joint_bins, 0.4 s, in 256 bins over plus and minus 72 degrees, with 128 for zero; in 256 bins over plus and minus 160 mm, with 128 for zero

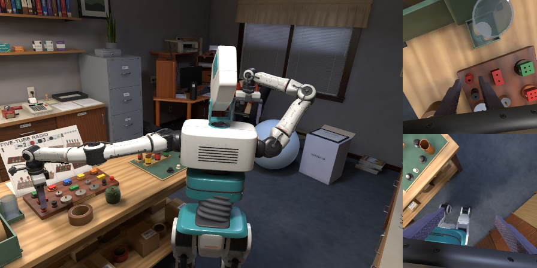R joints 148 35 -108 102 -42 99 -117, 341 -149 406, 0 0 -100, 0 -100 0, 128. L joints 94 125 -101 45 -85 82 -128, -75 804 74, 0 0 -100, 75 67 0, 45. Torso joints 380. Base. Camera -1086 44 884, 93 3 -37, 5 -100 5

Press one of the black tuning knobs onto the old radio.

128 128 128 128 128 128 128 255 120 144 140 175 124 133 154 90 128 128 128 128
